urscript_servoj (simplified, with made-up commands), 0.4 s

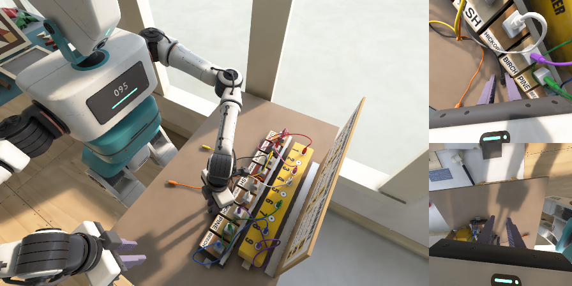R joints 99 76 -90 116 105 -85 -35, 400 -297 171, 7 25 -96, -97 26 0, 33. L joints 78 6 -91 73 86 -79 -53, 468 -45 14, -7 -12 -99, 87 -50 0, 26. Torso joints 342. Base. Camera 655 -271 788, -35 49 -80, 84 53 -4
right: servoj([1.7266, 1.3311, -1.5653, 2.0206, 1.8252, -1.4776, -0.6071])
right: rq_move(189)
left: servoj([1.3678, 0.1048, -1.5937, 1.2737, 1.4993, -1.3861, -0.9242])
left: rq_move(203)
set_torso([0.342])
set_base([0.000, 0.000, 0.0000])

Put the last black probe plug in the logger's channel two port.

left: servoj([1.3676, 0.1050, -1.5934, 1.2739, 1.4995, -1.3862, -0.9252])
left: rq_move(255)
